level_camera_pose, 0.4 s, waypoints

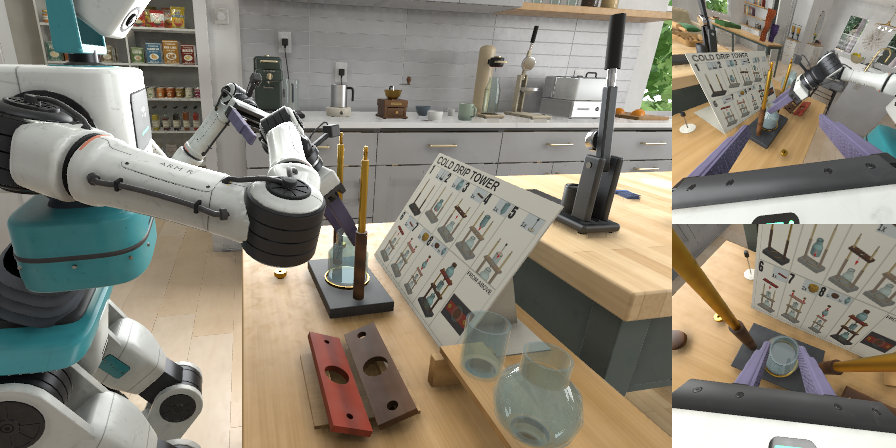R 33 316 798, 48 84 26, 48 0 -87, 51. L -141 176 989, 51 37 -77, -67 -39 -63, 128. Base. Camera 448, 1 35 94, 100 -3 0
R508579449548584526548500413051 L465544497551537423433461437128 B500500500

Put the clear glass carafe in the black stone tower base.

R508581450548584526548500413070
